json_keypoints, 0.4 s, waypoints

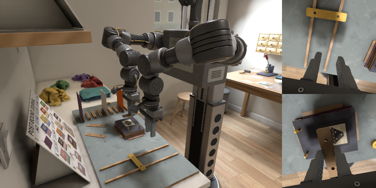R 440 1 931, 0 0 -100, 1 -100 0, 23. L 456 225 947, 0 0 -100, 0 -100 0, 31. Base. Camera 790 785 1371, -43 -83 -36, -88 47 -1
{"right": {"points": [440.0, 0.1, 1051.0, 439.8, 21.9, 931.1, 440.1, -20.9, 930.9]}, "left": {"points": [455.3, 225.7, 1067.4, 456.0, 200.1, 947.5, 455.8, 250.9, 947.4]}, "base": [0.0, 0.0, 0.000]}

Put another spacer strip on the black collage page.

{"right": {"points": [456.0, 47.0, 1038.7, 455.8, 57.4, 918.8, 456.0, 37.4, 918.7]}, "left": {"points": [455.3, 225.5, 1067.3, 456.0, 200.0, 947.4, 455.8, 250.7, 947.3]}, "base": [0.0, -0.1, 0.000]}
